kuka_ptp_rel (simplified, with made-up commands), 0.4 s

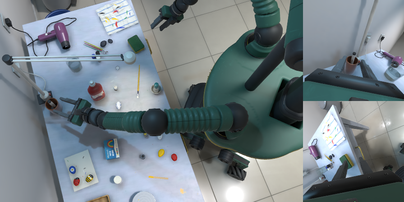R joints 40 42 37 121 -16 -1 57, 542 -167 197, 46 30 -84, -70 -46 -55, 43. L joints 36 66 19 82 -30 -32 1, 762 407 228, 93 5 -36, 5 -100 0, 52. Torso joints 531. Base. Camera 219 588 1573, 13 -27 -95, -90 -43 0

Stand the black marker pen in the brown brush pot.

R: PTP_REL {A1 -0.23, A2 0.21, A3 -0.21, A4 -0.18, A5 0.00, A6 -0.05, A7 -0.01}
L: PTP_REL {A1 4.40, A2 -8.83, A3 0.58, A4 15.08, A5 1.13, A6 -5.51, A7 -2.34}
SET_torso({t1 0.9})
